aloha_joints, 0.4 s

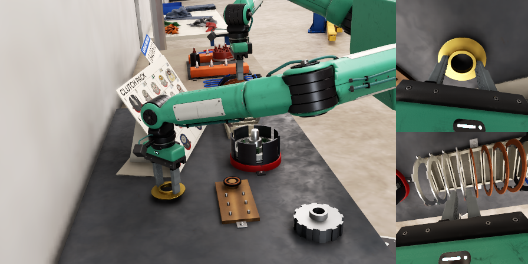R joints 121 49 -120 118 -74 76 -118, 505 -232 1046, -1 1 -100, -1 -100 -1, 16. L joints 88 24 -103 55 -84 77 -103, 768 221 892, 0 0 -100, 71 -70 0, 51. Torso joints 644. Camera 699 1196 1450, -2 -92 -39, -100 5 -7
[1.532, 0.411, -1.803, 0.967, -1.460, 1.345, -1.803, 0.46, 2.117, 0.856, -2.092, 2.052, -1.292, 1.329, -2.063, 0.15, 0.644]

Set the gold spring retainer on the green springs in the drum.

[1.622, 0.497, -1.794, 1.259, -1.468, 1.396, -1.603, 0.34, 2.117, 0.856, -2.092, 2.053, -1.292, 1.329, -2.063, 0.15, 0.644]
